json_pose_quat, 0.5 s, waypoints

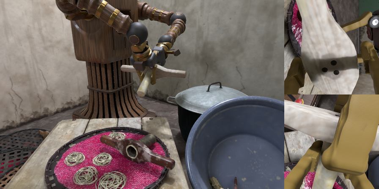R 437 -259 212, -10 47 -88, 99 15 -3, 26. L 432 -224 235, 12 -87 -48, 11 -46 88, 88. Camera 850 -939 435, -51 79 -34, 84 54 -4
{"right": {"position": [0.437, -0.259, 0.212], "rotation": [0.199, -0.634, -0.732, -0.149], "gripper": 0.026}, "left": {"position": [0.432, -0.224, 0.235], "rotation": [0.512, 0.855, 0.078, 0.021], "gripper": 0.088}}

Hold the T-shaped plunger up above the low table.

{"right": {"position": [0.437, -0.259, 0.213], "gripper": 0.000}, "left": {"rotation": [0.512, 0.855, 0.078, 0.022], "gripper": 0.049}}
